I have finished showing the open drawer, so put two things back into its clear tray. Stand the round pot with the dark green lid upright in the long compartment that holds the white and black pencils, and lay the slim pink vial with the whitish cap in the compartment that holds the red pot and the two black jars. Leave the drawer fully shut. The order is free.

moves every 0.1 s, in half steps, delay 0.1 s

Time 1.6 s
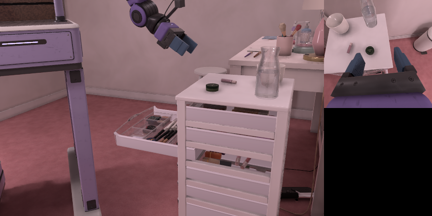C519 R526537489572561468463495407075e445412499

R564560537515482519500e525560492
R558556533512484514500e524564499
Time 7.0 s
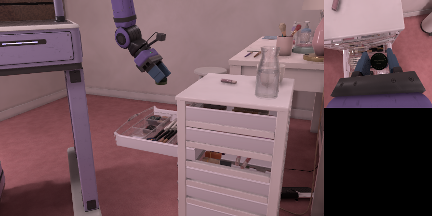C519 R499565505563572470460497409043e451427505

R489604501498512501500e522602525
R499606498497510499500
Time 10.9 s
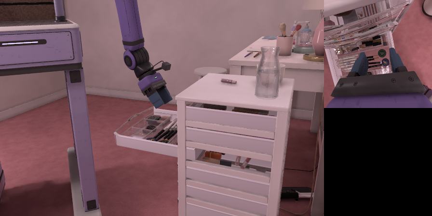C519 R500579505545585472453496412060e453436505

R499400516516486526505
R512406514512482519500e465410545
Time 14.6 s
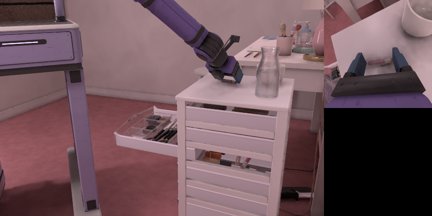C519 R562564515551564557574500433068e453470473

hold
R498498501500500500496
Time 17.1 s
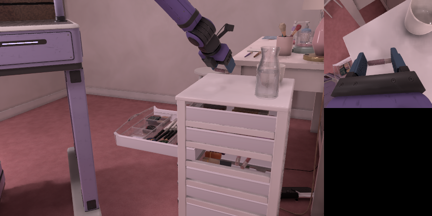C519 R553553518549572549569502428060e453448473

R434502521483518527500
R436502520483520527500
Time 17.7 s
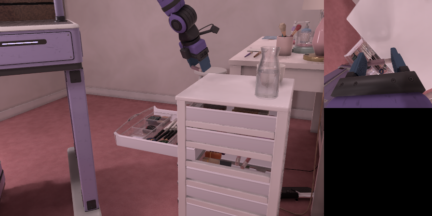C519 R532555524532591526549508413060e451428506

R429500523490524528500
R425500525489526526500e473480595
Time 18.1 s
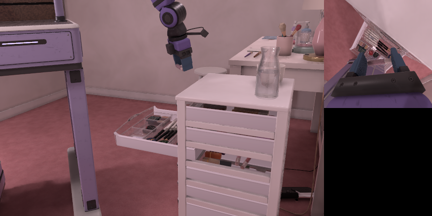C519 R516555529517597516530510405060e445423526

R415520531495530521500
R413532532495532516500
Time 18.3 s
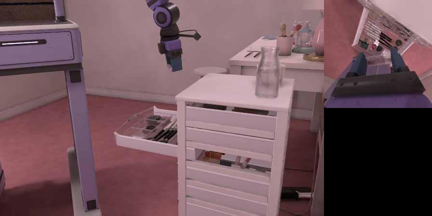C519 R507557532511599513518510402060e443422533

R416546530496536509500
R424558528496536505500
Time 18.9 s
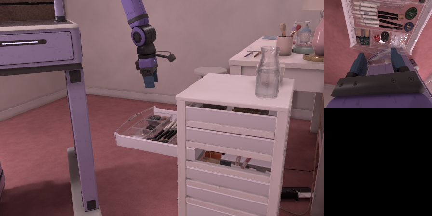C519 R486579540514599502478505403060e442433544

R476584510488530486500
R479588507488526486500
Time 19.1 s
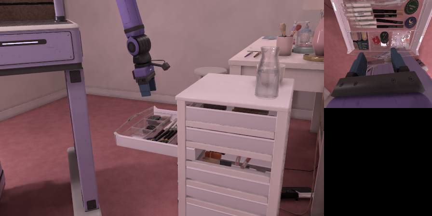C519 R484588541519598496467503406060e443440545

R480588506490518489500e511582503
R483582507495512494500e507580505
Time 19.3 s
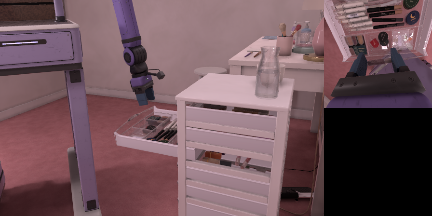C519 R482599541522597491460500408060e444449546

R484564508e505564497
R488544504499502498500e508542489
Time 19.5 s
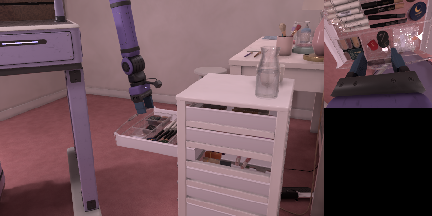C519 R480606542523597489458500409060e444457546

R495522503e504522491
Re503506496
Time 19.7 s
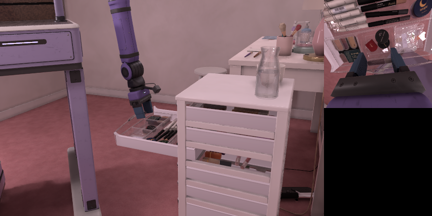C519 R480609542523597489457500410060e445460545

hold
hold
hold
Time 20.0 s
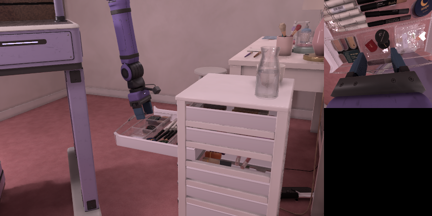C519 R480609542523597489457500410060e445460545

hold
hold
R498498501
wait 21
R497514504
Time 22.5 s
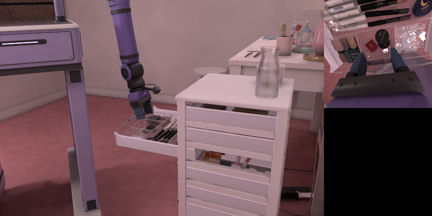C519 R480609542523597489457500410060e445460545

R494532505
R492538506
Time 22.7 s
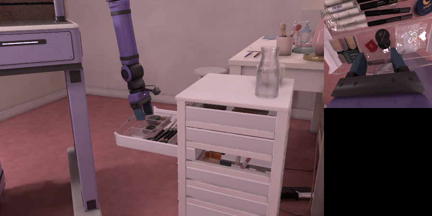C519 R479613543523597489457500410060e445463545

R495536503
R495530503
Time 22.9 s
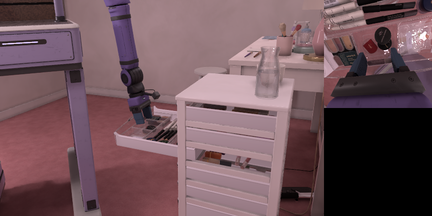C519 R479617543523597489457500410060e444467545

R496524502
R498518501
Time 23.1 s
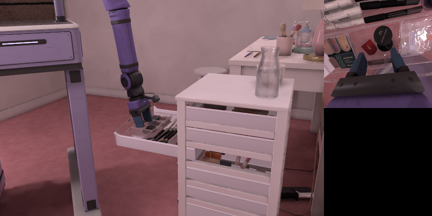C519 R479620544523597489457500410060e444470545

R498514501500498500510
R498508501500500500505
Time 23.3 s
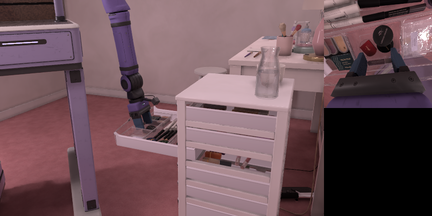C519 R479622544523597489458500409060e444472545

hold
hold
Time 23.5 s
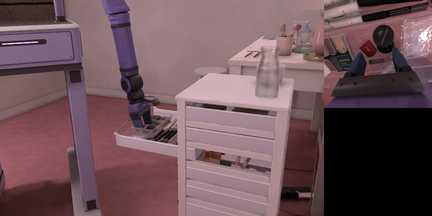C519 R478623544523597489457500410065e444473546

hold
hold
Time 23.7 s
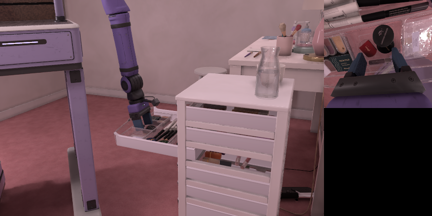C519 R478623544523597489457500410065e444473546

hold
hold
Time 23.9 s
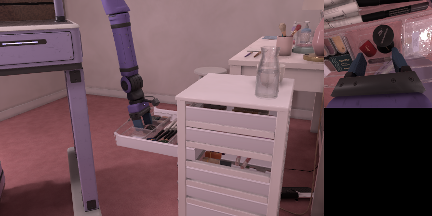C519 R478623544523597489457500410065e444473546

hold
hold
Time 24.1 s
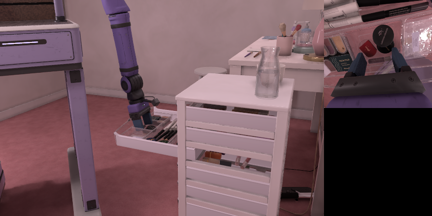C519 R478623544523597489457500410065e444473546

R500476500
R500452500
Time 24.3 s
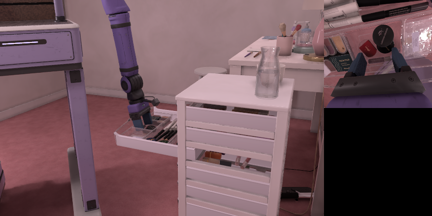C519 R478621544523597489457500410065e444471545

R500432500
R494424501499498498496
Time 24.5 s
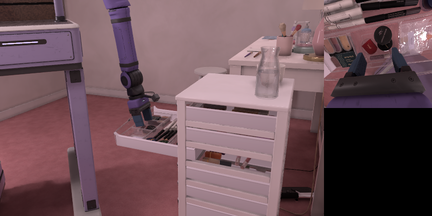C519 R478614544523597489457500410065e445464544

R479426504497498495500e507426483
R459438508495498491496
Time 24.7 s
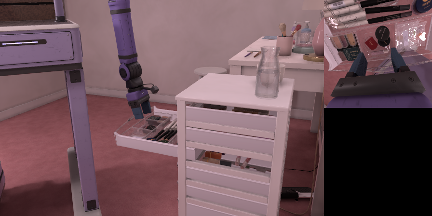C519 R477605544525596488458500409061e446455542

R432464513493496486500
R409490516492496480496
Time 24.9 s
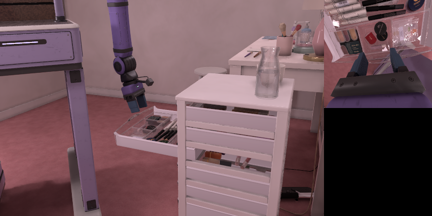C519 R470601545530594486459500409057e447451539

R401510518491496478500e494530519
R409526516492496480496e484550542
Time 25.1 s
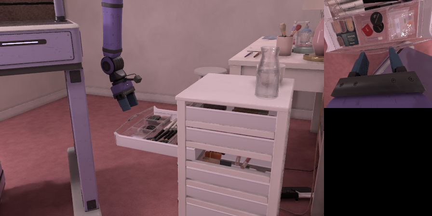C519 R459602547539591484461500408053e447454540

R442558510492494480500
R478584500492496480496
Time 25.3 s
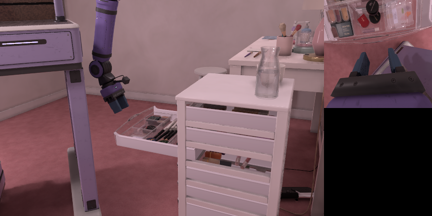C519 R452608549546587482463500407049e445462545

R505582493494498485500
R523562488496498493496
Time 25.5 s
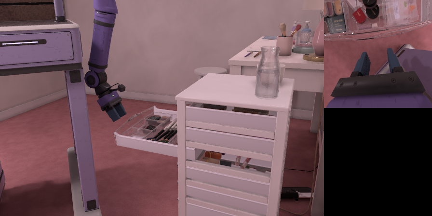C519 R453617548551584480463500407045e443473547

R536534483498498496500
R540510481499500498496
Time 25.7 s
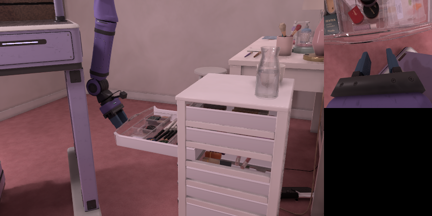C519 R457622546552583480464500407041e443477546

R533500485
R528496488499500498496
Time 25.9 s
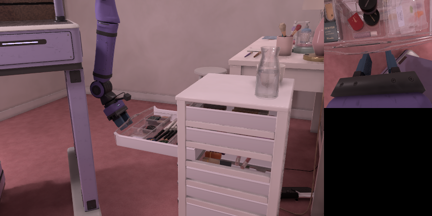C519 R461622544552583479464500407037e444477544

R528498485500500496500
R540498481498500492496
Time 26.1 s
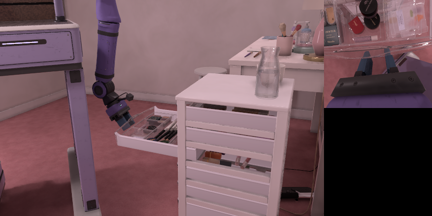C519 R464622543553582479464500407033e444478543

R557500475496500488500
R574498468494498485496
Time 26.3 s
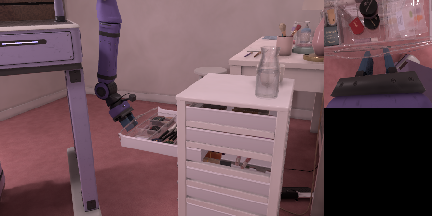C519 R469622540556580478464500407030e445479542

R584500463493498483500
R590500460493500483496e501522488
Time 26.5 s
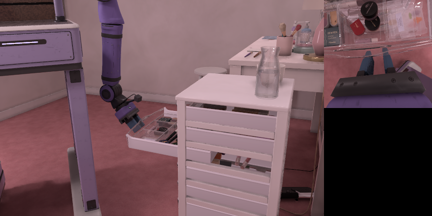C519 R478622536561575476464500407026e445481540

R588500461493500483500
R588500461493500483496
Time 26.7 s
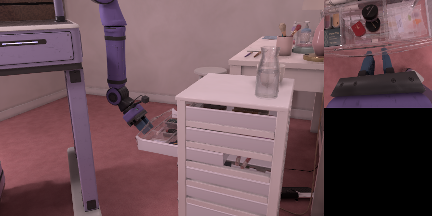C519 R488622531566571474464500407022e445484538

R587500459493500483500
R587498459493500483496
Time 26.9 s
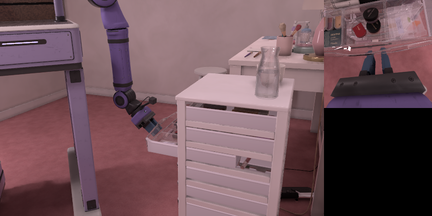C519 R498623527570566473464500407018e445487536

R585498460493498483500
R581498465494498485496
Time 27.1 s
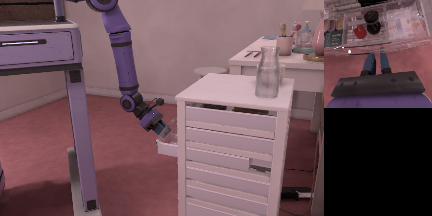C519 R507623522574561471464500407015e445491533

R566498470497500490500
R548498480500500496497
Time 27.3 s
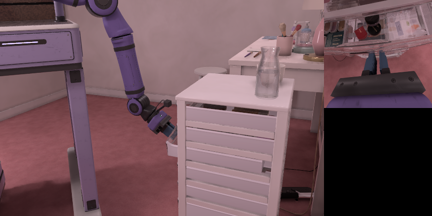C519 R515623519576558471464500407011e445495530

R530498484
R518498491500500500497
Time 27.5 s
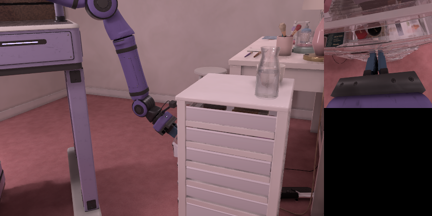C519 R519623517576557471464500407006e445496528

R512496494
R510496497
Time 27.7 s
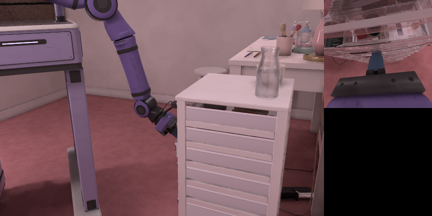C519 R520623516576558471464500407000e446496528

R508496498
R508498498
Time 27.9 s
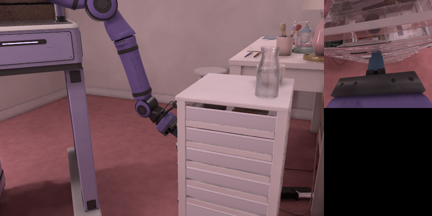C519 R521623516576558471464500407000e446497527

R508498498
R507498496
